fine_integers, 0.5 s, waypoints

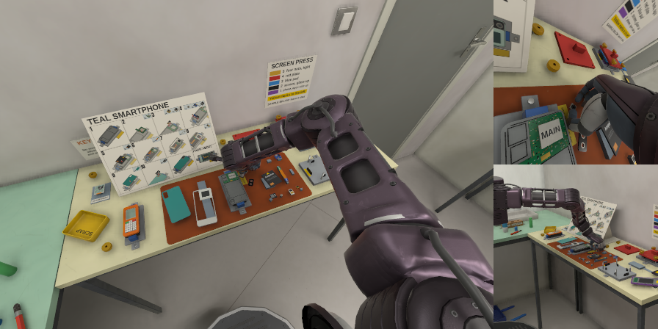R 569 -190 1, 0 0 -100, 68 -73 0, 8, tips 15 25 90, 15 54 91, 5 36 62, -8 34 55, -18 33 50. Base. Head -20 49. Camera 125 -29 580, 62 -23 -75, -34 -94 0
56945,-18998,110,29207,11522,-90,799,1465,2486,9010,1484,5445,9138,521,3644,6184,-815,3358,5528,-1817,3263,5044,0,0,0,-3520,8489

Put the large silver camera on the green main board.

56975,-19012,-501,29193,11543,-28,794,1465,2484,9106,1391,5423,9282,519,3653,6108,-817,3359,5511,-1803,3265,5053,2,-15,0,-3516,8490
